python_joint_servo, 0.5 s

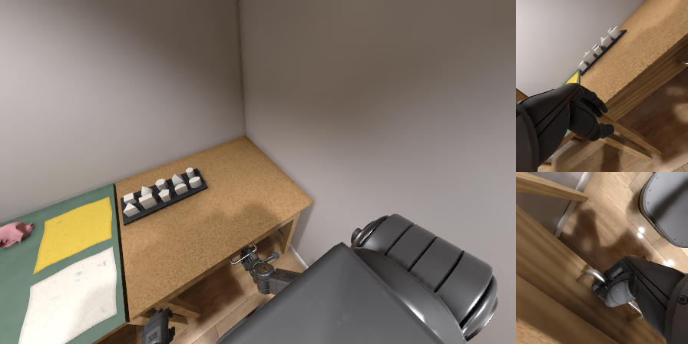R joints -12 18 -38 82 136 34 76, 381 -158 702, 99 -1 -14, -14 1 -99, 0, tips 12 40 101, 21 42 106, 3 39 104, -10 41 101, -23 45 91. L joints -28 38 -38 129 -35 -57 66, 280 154 831, 17 0 -99, -99 0 -17, 22, tips 12 -22 105, 18 -56 105, 3 -57 105, -11 -57 102, -23 -59 92. Torso joints 825. Base. Camera 118 -44 1496, 58 -38 -72, -55 -84 0
right.servo_j([-0.217, 0.319, -0.664, 1.430, 2.376, 0.589, 1.318])
right.gripper.move(0.000)
right.move_thumb(0.012, 0.040, 0.101)
right.move_index(0.021, 0.042, 0.106)
right.move_middle(0.003, 0.039, 0.104)
right.move_ring(-0.010, 0.041, 0.101)
right.move_little(-0.023, 0.045, 0.091)
left.servo_j([-0.496, 0.663, -0.670, 2.245, -0.605, -0.995, 1.154])
left.gripper.move(0.022)
left.move_thumb(0.012, -0.022, 0.105)
left.move_index(0.018, -0.056, 0.105)
left.move_middle(0.003, -0.057, 0.105)
left.move_ring(-0.011, -0.057, 0.102)
left.move_little(-0.023, -0.059, 0.092)
torso.move(0.825)
base.move(0.000, 0.000, 0.000)

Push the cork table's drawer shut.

right.servo_j([-0.178, 0.313, -0.670, 1.409, 2.420, 0.596, 1.287])
right.move_thumb(0.012, 0.035, 0.102)
right.move_index(0.019, 0.040, 0.105)
right.move_middle(0.003, 0.040, 0.105)
right.move_ring(-0.010, 0.044, 0.102)
right.move_little(-0.023, 0.045, 0.092)
left.servo_j([-0.496, 0.663, -0.670, 2.244, -0.605, -0.994, 1.154])
left.move_ring(-0.011, -0.056, 0.102)
